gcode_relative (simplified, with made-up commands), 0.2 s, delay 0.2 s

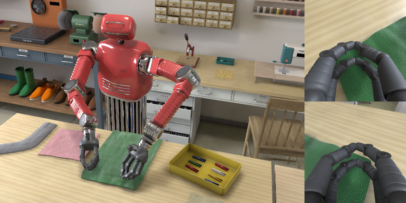R 711 273 56, 69 54 -48, 62 -79 0, 0, tips 18 -3 148, 18 7 149, -18 5 147, -18 -5 146. L 674 449 53, 63 -23 -74, -34 -94 0, 0, tips 19 3 148, 18 -7 149, -18 -5 146, -18 5 147. Camera 1613 1100 1074, -76 -43 -49, -50 87 2

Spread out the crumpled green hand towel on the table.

T1 M100 (thumb) 0.0 1.6 -0.6
T1 M100 (index) 0.0 -1.7 -0.8
T1 M100 (middle) 0.0 -2.6 -0.7
T1 M100 (ring) 0.0 1.5 -0.7
T2 G91 G1 X-0.7 Y0.0 Z0.6
T2 M100 (index) 0.0 1.2 -0.8
T2 M100 (middle) 0.0 1.0 -1.4
T2 M100 (ring) 0.0 -1.0 0.2
